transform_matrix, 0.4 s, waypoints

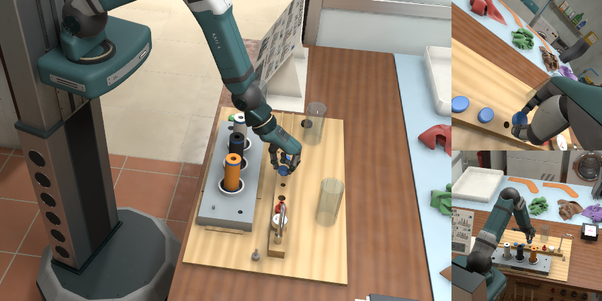R 631 27 102, 0 0 -100, 100 2 0, 13, tips 16 26 124, 15 63 126, 6 44 66. Base. Camera 923 -1009 1096, -31 68 -66, 90 43 3
matrix: -0.017 1.000 0.000 0.631 1.000 0.017 0.002 0.027 0.002 0.000 -1.000 0.102; gripper: 0.013; thumb: 0.016 0.026 0.124; index: 0.015 0.063 0.126; middle: 0.006 0.044 0.066
base: 0.000 0.000 0.000

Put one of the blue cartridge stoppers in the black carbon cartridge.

matrix: -0.008 1.000 -0.015 0.576 1.000 0.008 -0.002 0.026 -0.002 -0.015 -1.000 0.170; gripper: 0.000; thumb: 0.016 0.039 0.121; index: 0.017 0.050 0.121; middle: 0.006 0.044 0.063
base: 0.000 0.000 0.001
